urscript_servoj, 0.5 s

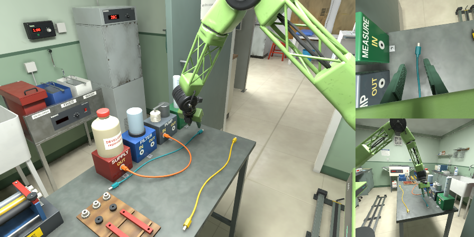R joints 2 46 110 117 -35 -44, 836 -151 75, 8 -51 -85, -99 -15 0, 42. Torso joints 717. Base. Camera 343 695 662, 50 -71 -49, -82 -57 -2
servoj([0.0358, 0.8018, 1.9234, 2.0336, -0.6051, -0.7651])
rq_move(152)
set_torso([0.717])
set_base([0.000, 0.000, 0.0000])

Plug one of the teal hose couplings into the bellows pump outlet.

servoj([0.0483, 0.8210, 1.8721, 2.1676, -0.6821, -0.7544])
set_base([0.000, 0.000, -0.0002])
